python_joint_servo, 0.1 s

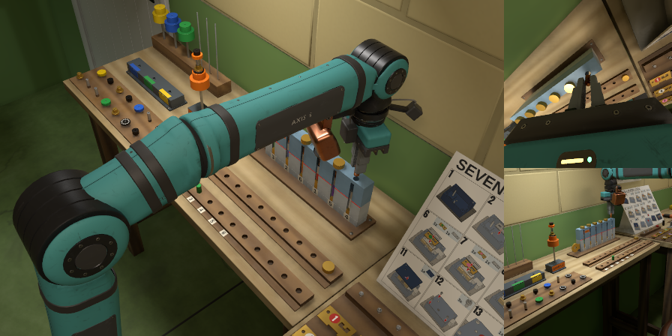R joints 17 3 90 0 87 -159, 658 -183 163, 0 1 -100, -62 -79 0, 10. Camera -64 -468 885, 57 44 -70, 60 -80 -1
arm.servo_j([0.298, 0.046, 1.574, 0.004, 1.524, -2.777])
arm.gripper.move(0.010)

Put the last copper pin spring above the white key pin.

arm.servo_j([0.300, 0.045, 1.589, 0.002, 1.503, -2.779])
arm.gripper.move(0.008)
